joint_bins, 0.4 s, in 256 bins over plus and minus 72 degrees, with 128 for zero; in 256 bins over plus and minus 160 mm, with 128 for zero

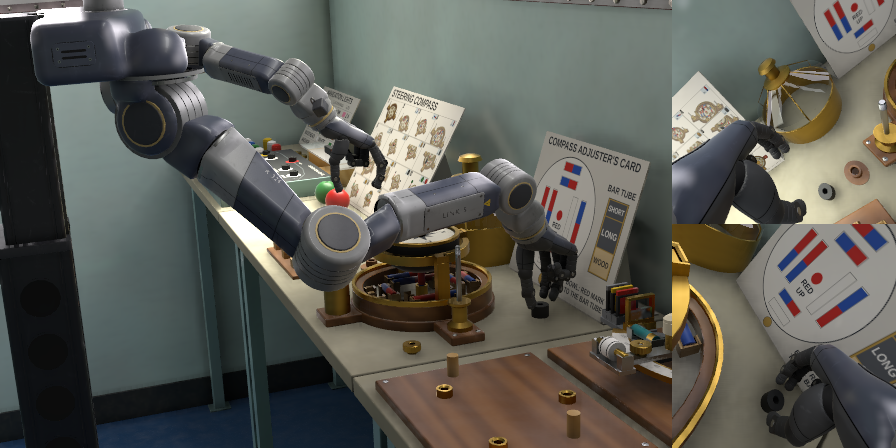R joints 35 56 -57 57 59 -60 -24, 653 -223 34, 0 0 -100, 86 52 0, 34, tips 15 22 124, 23 71 125, 6 71 125, -10 40 66, -22 39 60. L joints 59 95 -99 115 57 -61 66, 486 208 153, 0 0 -100, -100 1 0, 61, tips 15 -9 124, 24 -84 125, 6 -84 126, -10 -40 66, -21 -39 60. Torso joints 613. Base. Camera -53 -1599 588, 25 93 -26, 96 -28 -6

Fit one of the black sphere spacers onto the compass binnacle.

127 126 128 126 128 130 126 89 128 130 128 128 126 128 128 126 128 128 128 128 128 128 128 128 128 128 128 128 128 128 161 128 128 128 128 128 128 128 128 128 128 128 128 128 128 128 128 128 128 128
